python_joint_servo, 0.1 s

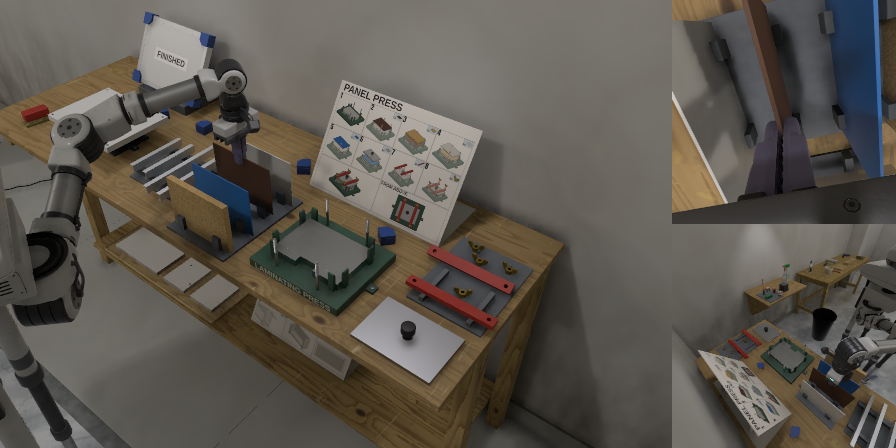R joints -71 113 85 76 69 100 58, 735 285 154, 0 0 -100, -91 -41 0, 2. Torso joints 489. Base. Camera 370 -978 1029, 34 68 -65, 89 -45 -1
arm.servo_j([-1.236, 1.964, 1.480, 1.326, 1.209, 1.749, 1.007])
arm.gripper.move(0.002)
torso.move(0.489)
base.move(0.000, 0.000, 0.000)

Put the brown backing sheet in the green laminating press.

arm.servo_j([-1.198, 2.023, 1.450, 1.222, 1.178, 1.829, 1.045])
arm.gripper.move(0.000)
